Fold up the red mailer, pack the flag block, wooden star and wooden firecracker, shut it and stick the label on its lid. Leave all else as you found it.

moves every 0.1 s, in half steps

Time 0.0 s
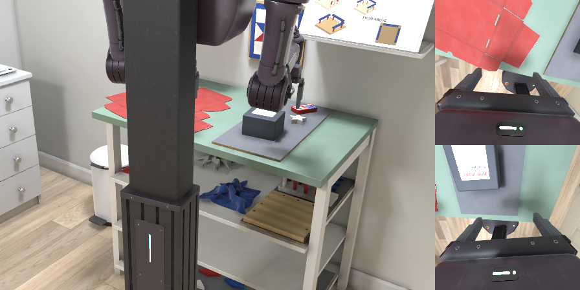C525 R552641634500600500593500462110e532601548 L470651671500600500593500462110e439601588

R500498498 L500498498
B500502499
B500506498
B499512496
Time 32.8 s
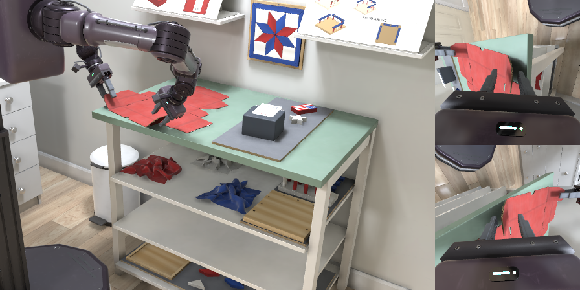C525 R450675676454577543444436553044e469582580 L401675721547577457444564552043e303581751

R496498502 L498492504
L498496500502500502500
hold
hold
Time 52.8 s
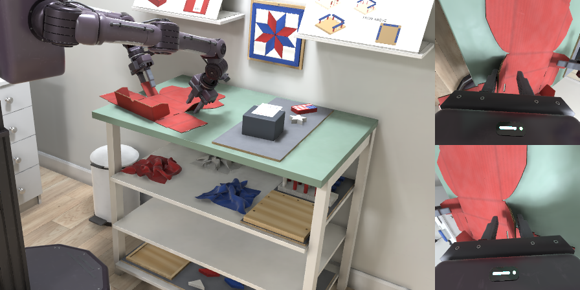C525 R480677716457581539559558444040e459592635 L434676758543581460560441445040e343592747

L494504499
hold
hold
hold
R495498495
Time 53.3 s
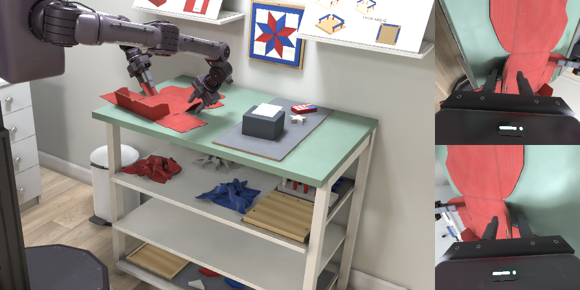C525 R480677715455579542557561446040e459593634 L434677758545579458558439447040e342593747

R493498495
R491498493 L498500496
hold
L497498494
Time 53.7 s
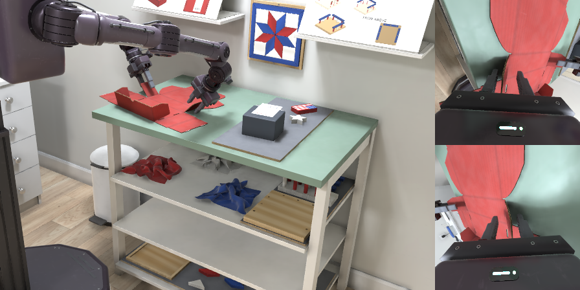C525 R480677715455579542558561446040e460593633 L434677758545579458558439447040e342593747

hold
hold
R495496495502500500460 L498498498500500500460
hold
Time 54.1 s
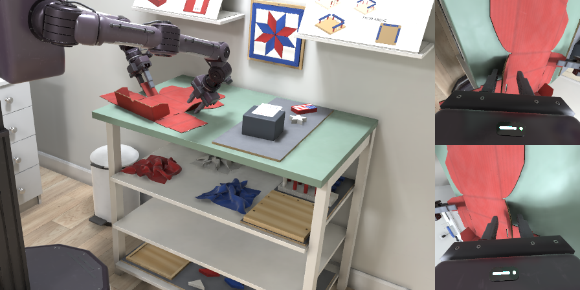C525 R480677715455579542557562446040e460593633 L434677758545579458558439447040e342593747

R497498494
hold
hold
hold
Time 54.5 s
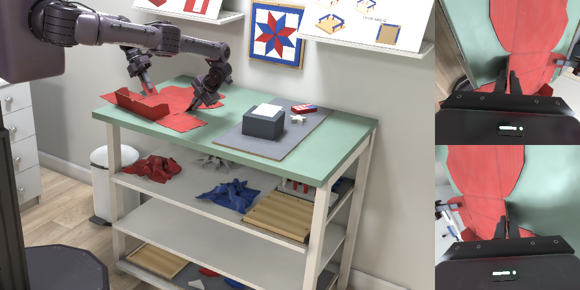C525 R480676715455578543557562447003e460593633 L434677758545579458558439447003e342593747

hold
L498498498500500500500
R493500491506494497500 L493496495503508492500
R486494482521478492500 L485490492507526479500
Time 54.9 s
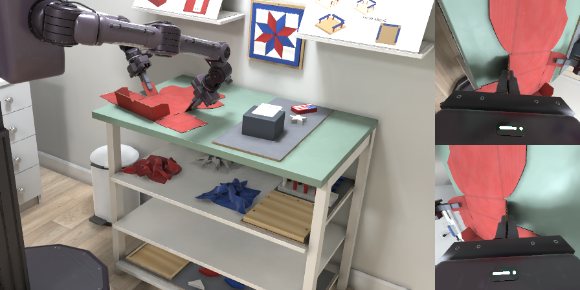C525 R480676715455578544558563448003e461593631 L434676758546578458555438445002e341594747

R479492475533462490500 L477490487512542467500
R481494472538454486500 L474492485518548464500
R485496472538452482500 L475496487521546462500
R489500475539454478500 L477500491523546462500
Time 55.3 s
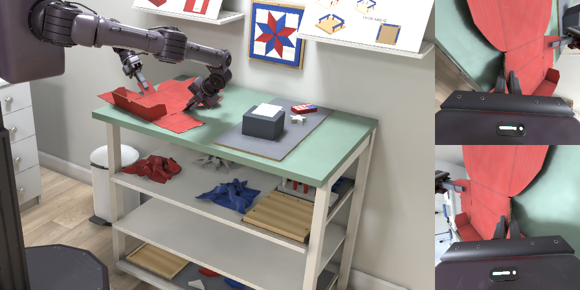C525 R477675711449569551574566485009e465594620 L430675756554569452519434427008e332594749

R491504477539454476500 L477504493527546463500
R495508477535454474500 L480504496528546465500
R496508479534454470500 L482504498532546468500
R500508482532456466500 L486504500536546470500e516478502
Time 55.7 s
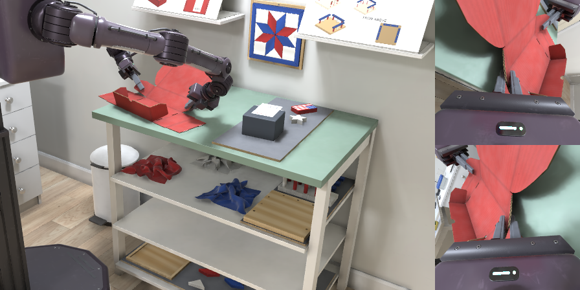C525 R476676708444563555582551526006e467595615 L427676755558563448479450416004e329594750

R499506488533456464500 L488506497538544470500
R499504492531458463500 L494504497538542470500
R499504494531458463500 L494504497538542472500
R498502496531460463500 L498500498538542472500
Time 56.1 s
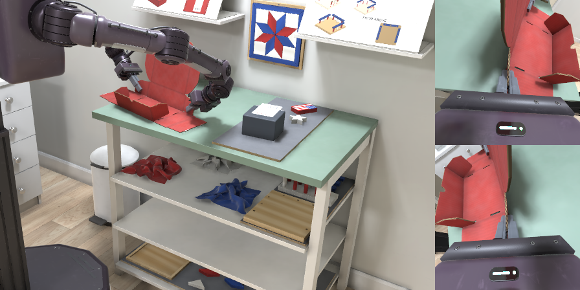C525 R476677707444563554578519560003e467593615 L425677756557563447445481419002e329591751

R498502498530460465500 L500500498538540472500
R498500500530462465500 L500500498538538472500
R498498502530462465500 L502498498538538472500
R496496502530462465500 L502496496536536472500
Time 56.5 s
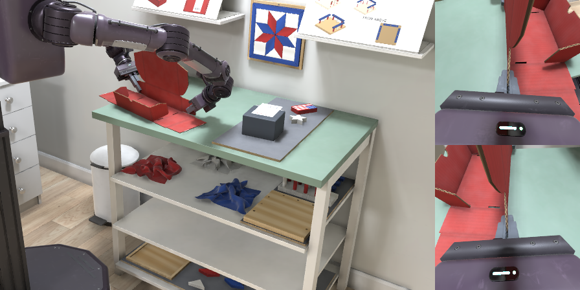C525 R476677707444564553557484580003e468590615 L426677756555564446422516439002e331589751

R494494501532462468500 L503494494536536470500
R492492501536462470500 L501492492534538468500
R490492499535462474500 L499490490530540465500
R486492496535460474500 L497490488528540465500
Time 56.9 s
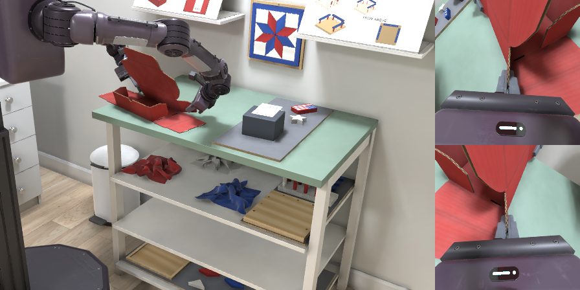C525 R476676707446566552525453585003e468586615 L426676755555566449416547471002e331584751

R485492494536460472500 L496492485528540465500
R483494490536460472500 L494494483530540465500
R485496490529466479500 L492496483524534471500
R493498493515480490500 L495496489510520485500
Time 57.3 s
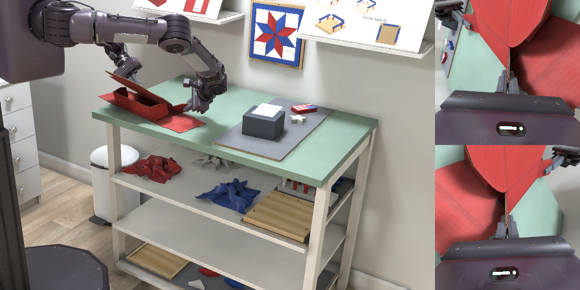C525 R473675706447566553491433574003e469583613 L425675752556565449426567505002e330582752

R497500496506490499500
hold
hold
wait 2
L498496500
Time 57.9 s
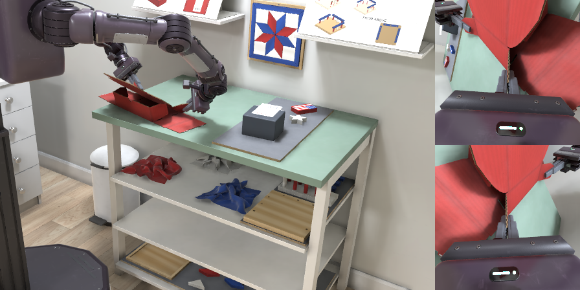C525 R473675706446565553489432572003e469583613 L425675752556565448427568507002e330582752

hold
hold
hold
R504500500486514514500 L501498506484486512500
R511500505468532528500 L505500513471468527500
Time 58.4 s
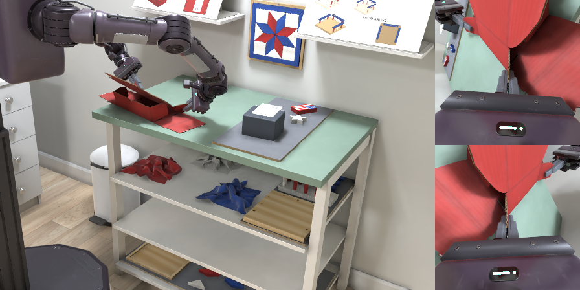C525 R473675706445564553495434575003e469584613 L425675753555564447425566501002e331583752

R515504508460542529500 L504504517469456537500
R514506504457546525500 L502504514473454541500
R508506499457548521500 L499504510475454541500
R506506497455546519500 L497506506477454542500
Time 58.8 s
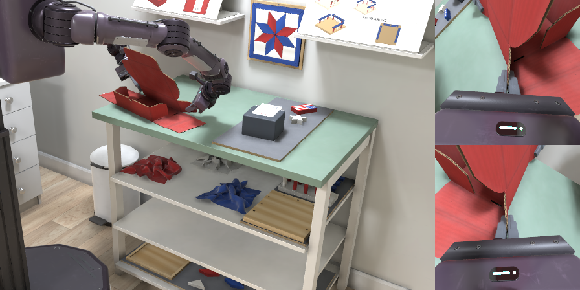C525 R476676707446567551534462586003e468587616 L426676756553566448416538462003e332585751

R502504496455546519500 L496506502479454544500
R500504496455548519500 L496504500479454542500
R499504494458548517500 L497502496481452540500
R493502493460548515500 L495502491483452538500
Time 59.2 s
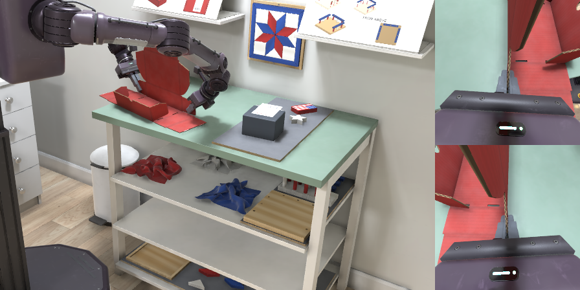C525 R477677707451573547566497575003e468587616 L425677757550573453429503430002e332586751

R485502490473556509500e509500459 L492502485491446527500
R479500487486564498500e514506415 L490500479500438514500
R477496489493566493500e508512414 L491494477507436507500
R477494491493566491500e503514442 L493494475507436507500
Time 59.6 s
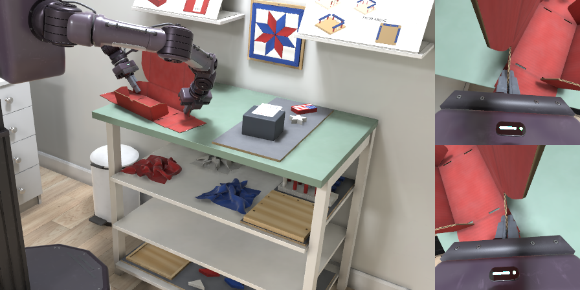C525 R474678704472579555593508535003e470588600 L423677754557578475468493405002e318588752

R478498495489566493500e500508470 L497498477507436511500
R480500500485564492500 L500500480506438517500
R482502502481564494500 L502502480504440519500
R480500502481564494500 L503502478504440519500
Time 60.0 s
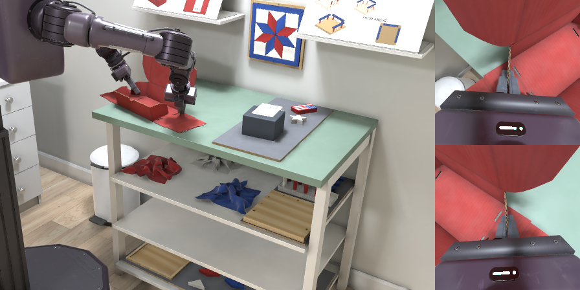C525 R469677704503584553598507483003e470590597 L423677749554584505519494402002e316590752

R480500502480562496500 L503500478502438520500
R479502504480562498500e490508583 L505500478500438520500e588510492
R481504506484564496500e483510593 L508500483500438516500e594510487
R483506508491566495500e475518592 L508502485503442510500e589516480
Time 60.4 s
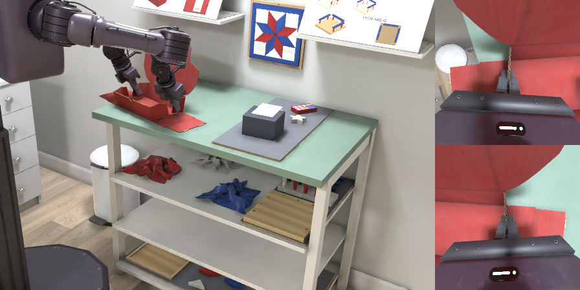C525 R465676706527590535578502437003e468592612 L425677745536589527564498423002e332592750

R485508510495566495500e465524592 L505502491501464506500
R487508510496562498500e459524588
R491506507500540500500 L496502498
R496506500502510502500
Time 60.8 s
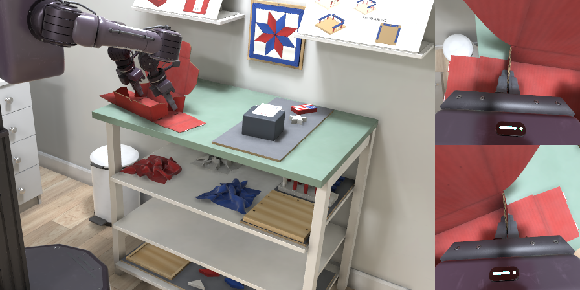C525 R463677709542589517545496411003e461596630 L426677744530589534575501433002e338594748

R503506488505472507500
R510508481507442507500
R515508478507430505500e541480396
R517508480508428501500e527480407
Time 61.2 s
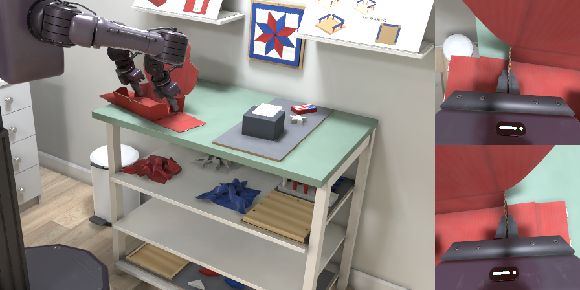C525 R465677706530589534574501433003e467593614 L426677744530589535575501434002e338594748

R518508484511428495500e518482416
R520508486513428491500
R521506490515428490500 L498500498500500498500
R521504494515434490500 L498500498505498495500
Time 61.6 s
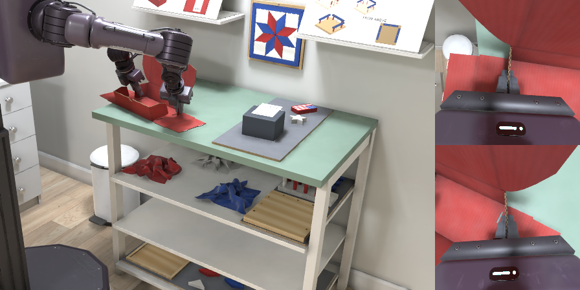C525 R469677704506584555598505482003e470590596 L426678744531588535575500433002e337594748

R512502497511458491500 L496500498
hold
hold
L496498498496500502500
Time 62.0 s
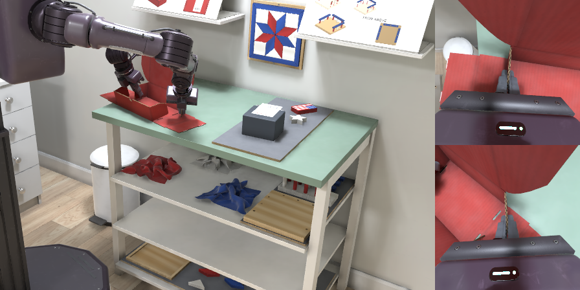C525 R470678704496581558600505500003e470590594 L426678744532587538575501434002e337595748

hold
R500500498501498492533
hold
hold
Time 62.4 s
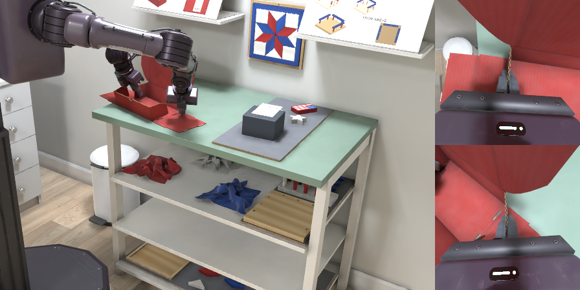C525 R470677704497581558600504500004e470590594 L426678744533587537575500434002e337595748

hold
R498498502502500496500 L498498500
hold
R498492496
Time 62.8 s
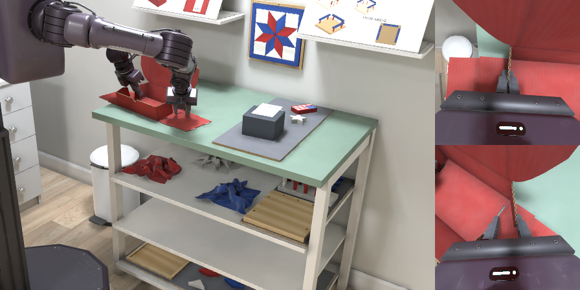C525 R471678704498581559600502500036e470590594 L426678744532588536575500434002e337595748

R499466478
R499440458498498500500e503464462
R494434453490492497500
R487442460483482494500
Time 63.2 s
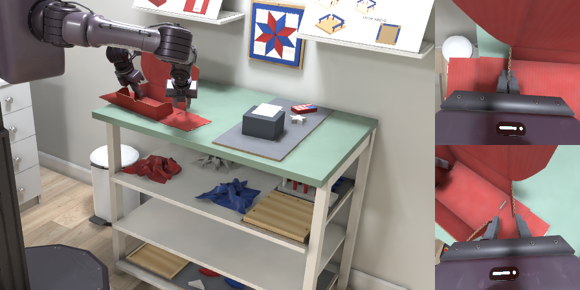C525 R470668696498582556600501503036e470583586 L425678744532588536575500434002e337595748

R478462479469470490500
R472480497457460487500
R471490507454456484500
R471492509454456484500
